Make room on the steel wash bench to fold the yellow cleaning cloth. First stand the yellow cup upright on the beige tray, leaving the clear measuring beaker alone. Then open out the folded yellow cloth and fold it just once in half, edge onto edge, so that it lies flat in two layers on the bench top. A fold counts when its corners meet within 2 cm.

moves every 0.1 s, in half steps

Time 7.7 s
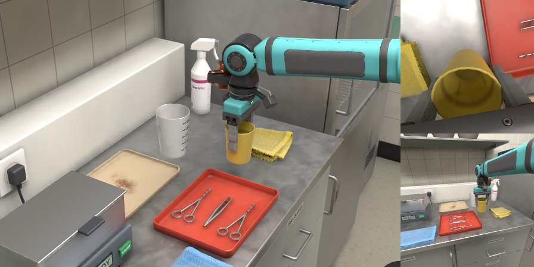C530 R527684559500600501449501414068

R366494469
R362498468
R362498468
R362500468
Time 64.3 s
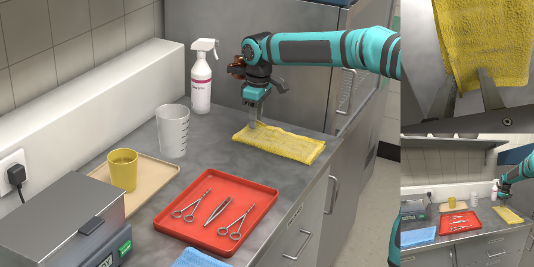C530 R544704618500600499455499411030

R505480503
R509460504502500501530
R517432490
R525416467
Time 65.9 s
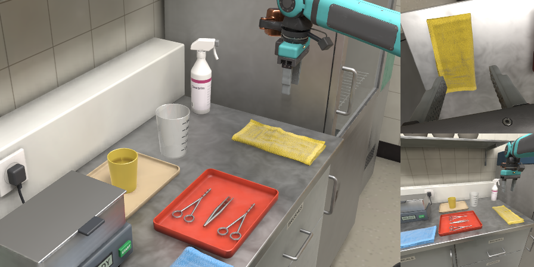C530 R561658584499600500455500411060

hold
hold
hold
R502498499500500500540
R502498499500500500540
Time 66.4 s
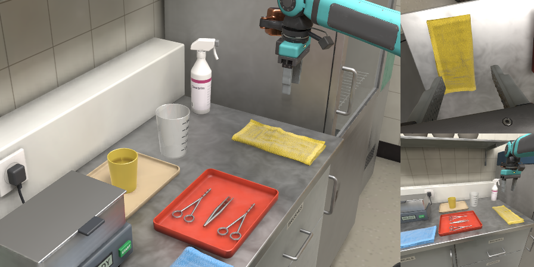C530 R562658584500600500455500411075

R501498498500500500535
hold
hold
hold
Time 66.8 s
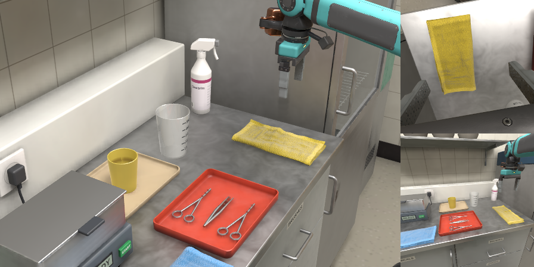C530 R561658583500600500455500411110

R502498499
hold
hold
hold
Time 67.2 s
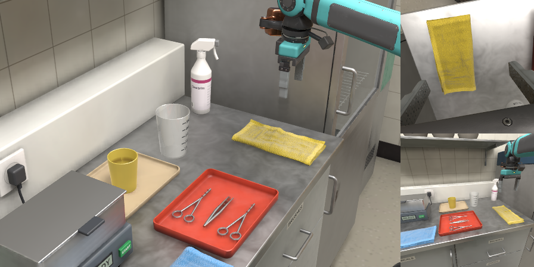C530 R562658583500600500455500411110

hold
hold
hold
hold
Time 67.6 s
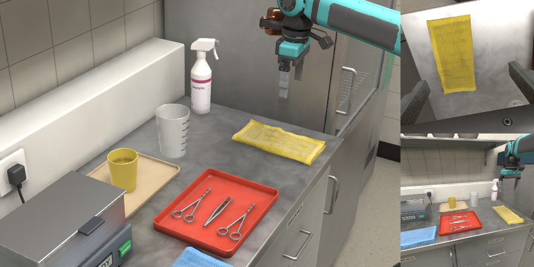C530 R562658583500600500455500411110

done
